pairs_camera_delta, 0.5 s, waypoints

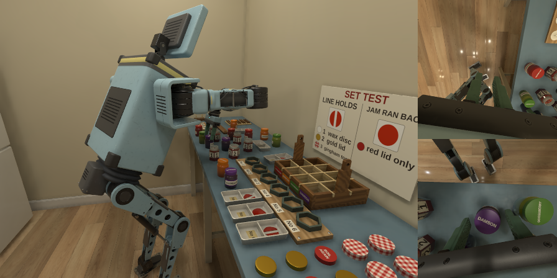R 1 -17 1266, -22 96 20, -44 -28 86, 68. L -270 -238 1446, 0 95 32, 100 0 -1, 22. Base. Camera 460, -1 -95 -32

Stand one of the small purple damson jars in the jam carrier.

R: position x=+0 y=+2 z=+1 rotation rx=-0.2 ry=-0.1 rz=+0.4 grip=-40 | base forward=+0 left=+0 turn_left=+0.0
